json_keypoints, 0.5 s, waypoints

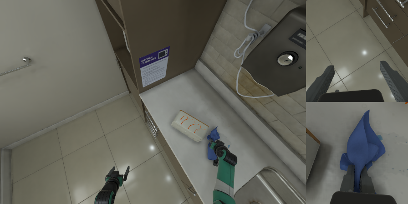R 356 -409 18, 43 -21 -88, -44 -90 0, 8. L 205 199 16, 39 0 -92, 0 -100 0, 80. Base. Camera 262 -2 840, 44 -1 -90, -2 -100 0
{"right": {"points": [304.5, -383.4, 123.4, 362.3, -396.2, 18.1, 350.0, -421.3, 18.1]}, "left": {"points": [157.8, 199.8, 126.7, 204.6, 149.5, 16.4, 204.8, 249.5, 16.2]}, "base": [0.0, 0.0, 0.000]}

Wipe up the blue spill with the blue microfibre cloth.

{"right": {"points": [303.6, -382.7, 122.1, 360.3, -397.1, 16.6, 349.6, -418.7, 16.6]}, "left": {"points": [157.5, 200.0, 127.0, 204.3, 149.7, 16.7, 204.6, 249.7, 16.5]}}
